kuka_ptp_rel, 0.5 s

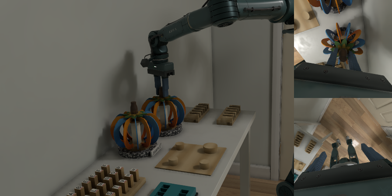R joints 113 29 -81 111 -64 101 -94, 345 -72 406, 0 0 -100, 0 -100 0, 110. L joints 50 97 -69 84 96 -72 85, 314 621 157, 0 0 -100, 99 14 0, 33. Torso joints 464. Base. Camera -858 1257 518, 87 -42 -27, -46 -89 -8

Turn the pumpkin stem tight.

L: PTP_REL {A1 4.60, A2 -0.32, A3 -3.96, A4 -0.35, A5 -0.30, A6 -0.71, A7 61.05}
